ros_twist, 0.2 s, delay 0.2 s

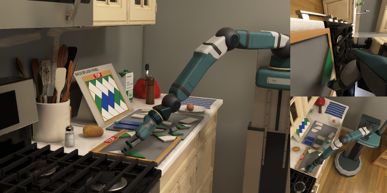R 630 -523 49, 2 -70 -71, 100 4 -1, 39, tips 16 9 124, 15 84 125, 6 43 74. Base. Camera 1969 -5 540, -93 -32 -20, -33 94 3

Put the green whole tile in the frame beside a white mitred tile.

twist: {linear: {x: 0.000, y: 0.000, z: 0.000}, angular: {x: 0.00, y: 0.00, z: 0.00}}
gripper: {position: 0.039}
thumb: {thumb_x: 0.000, thumb_y: 0.000, thumb_z: 0.000}
index: {index_x: 0.000, index_y: 0.000, index_z: 0.000}
middle: {middle_x: 0.000, middle_y: 0.000, middle_z: 0.000}
cmd_vel: {linear: {x: -0.193, y: 0.000}, angular: {z: -0.02}}
